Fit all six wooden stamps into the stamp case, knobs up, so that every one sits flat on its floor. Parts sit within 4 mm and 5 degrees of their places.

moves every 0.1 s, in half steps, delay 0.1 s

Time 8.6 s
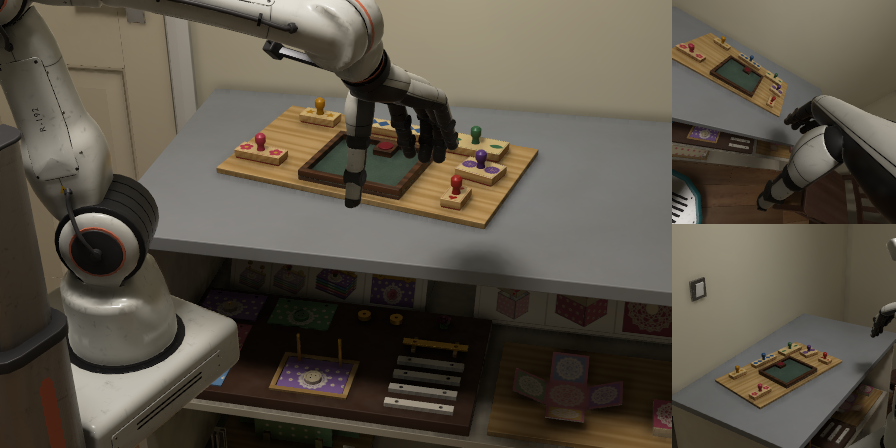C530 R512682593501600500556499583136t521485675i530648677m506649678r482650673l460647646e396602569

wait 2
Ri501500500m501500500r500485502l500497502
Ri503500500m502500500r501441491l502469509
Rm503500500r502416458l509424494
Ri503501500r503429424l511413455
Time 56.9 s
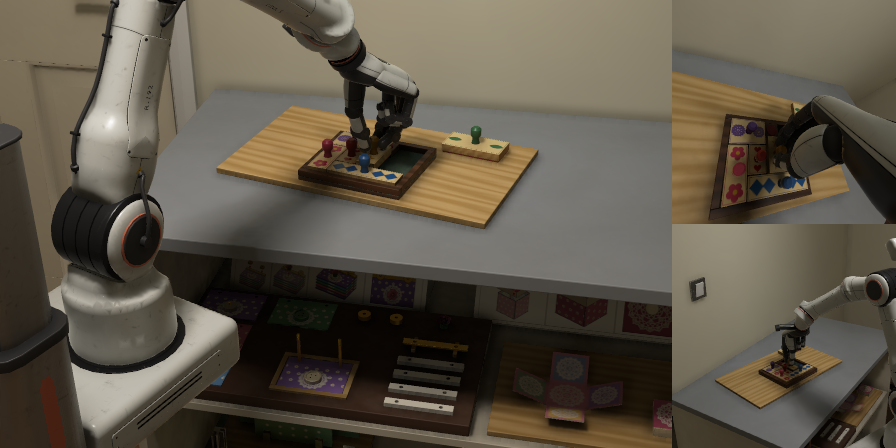C530 R511721697494600501582504558008t521552677i532583677m507580675r486557589l470557580e439607598

R498508499
hold
R499500497
hold
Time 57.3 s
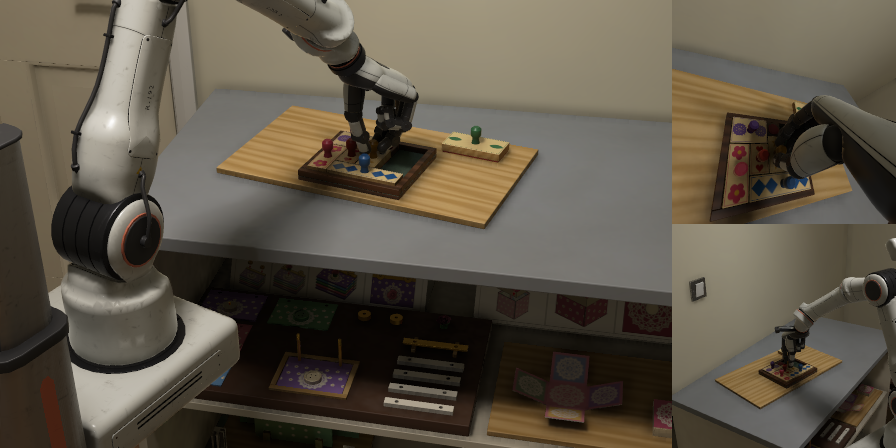C530 R511723697494600501582504558008t521552677i532583677m507580675r486557589l470557580e439607598

hold
Rt500513496i499492497m500496498
Rt500504499i500497499m500499499
Rt500499500i500501500m500501500
Rt500499500i500501500m500501500
Rt500498500i499502500m500502500
Rt500498500i499502500m500503500
Rt500497500i500503500m500504501
Ri500503500
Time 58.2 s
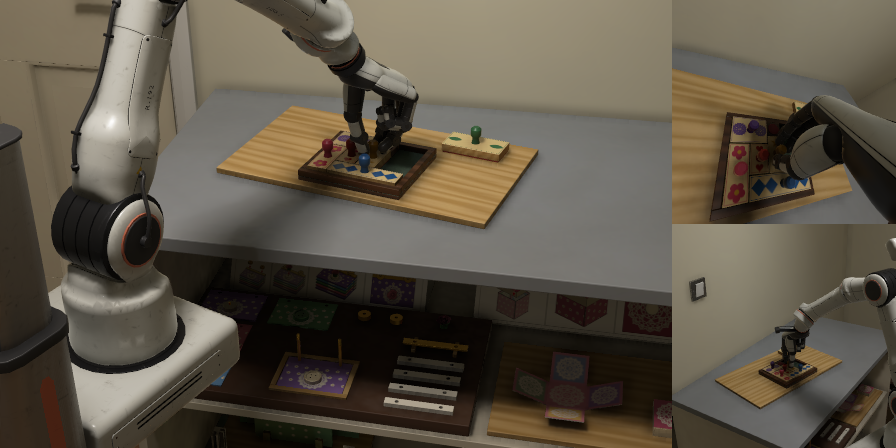C530 R511723697494600501582504558016t521548677i531587677m507584675r486557589l470557580e439607598

Rt500497500r500500501l500500501
Rt500497500i501501501m501501501r500500503l500499502
Rt501498500i502499501m501502502
Rm501503502r500500503l500500502
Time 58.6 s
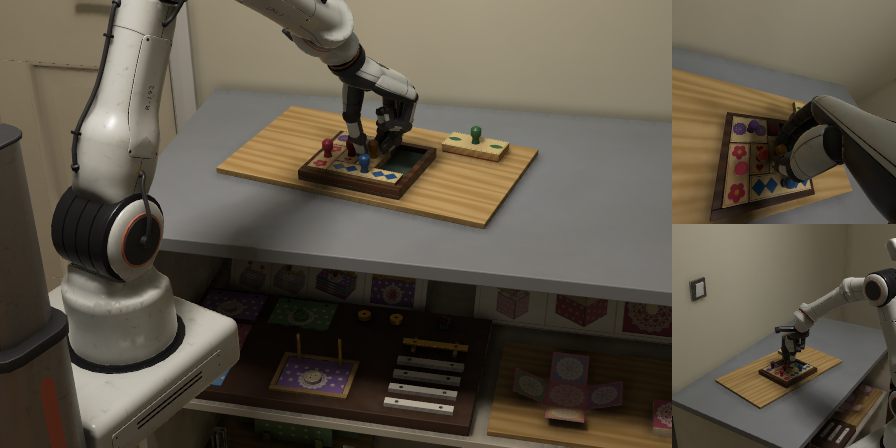C530 R511723697494600501582504558022t521545677i533589678m508586677r486557591l469556581e439607598

Ri501499500r500500502l500500502
Rr500500502l501500502
hold
R501494498t500498500i500502500m500502500l501499501
R501470498t500492500i500508500m500508500
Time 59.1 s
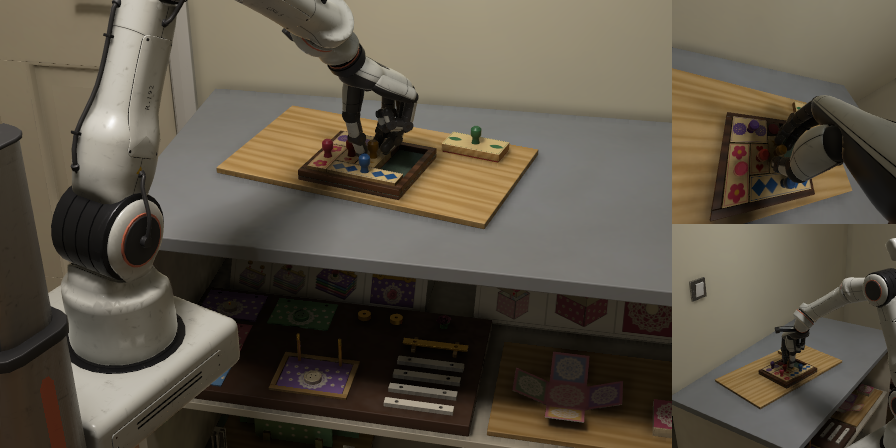C530 R511723697494600501582504558023t521544677i533588678m508588678r486557594l470556584e439607598

R508448501500502500500t500492500i500508500m500508500l500500501
R544456515499512497500
R581486528499522497500
R602502535499526497500
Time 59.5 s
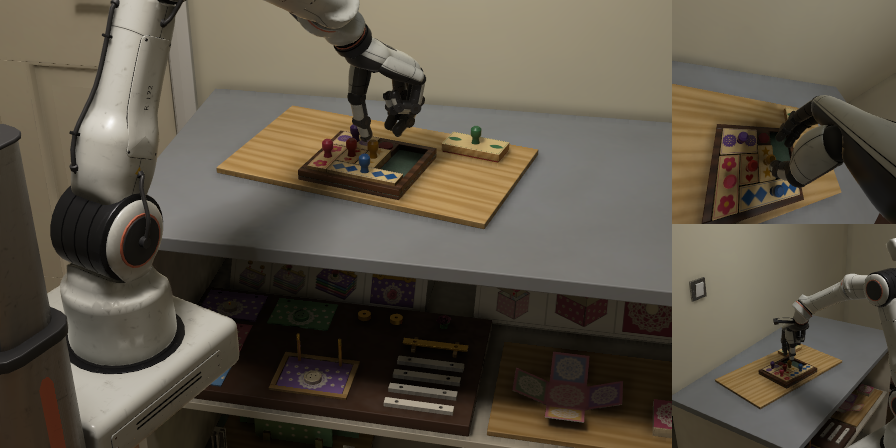C530 R520715700495600501586504551038t521537677i533596678m508596678r486557594l470556585e442609601

R607500535499526496500
R607498535498526495500
R603498533498526493500
R597498531500526494500
